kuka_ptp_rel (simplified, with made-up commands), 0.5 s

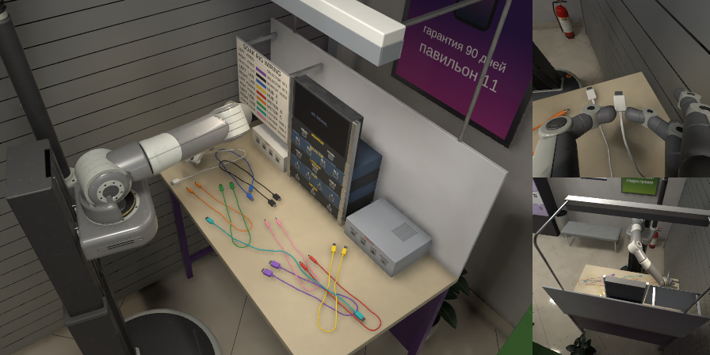R joints -11 86 53 74 -41 72 -51, 352 491 88, -67 24 -70, 21 97 13, 12, tips 0 -20 158, 30 95 176, 0 16 161, -30 99 175. Torso joints 954. Camera 146 -994 1338, 25 68 -69, 94 -35 0

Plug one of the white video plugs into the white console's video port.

PTP_REL {A1 9.03, A2 -4.77, A3 0.40, A4 13.65, A5 7.95, A6 -21.32, A7 19.89}
GRIP(0.0)
SET_middle({middle_x 0.0, middle_y 1.5, middle_z 1.0})
SET_ring({ring_x 0.0, ring_y -3.7, ring_z 1.0})
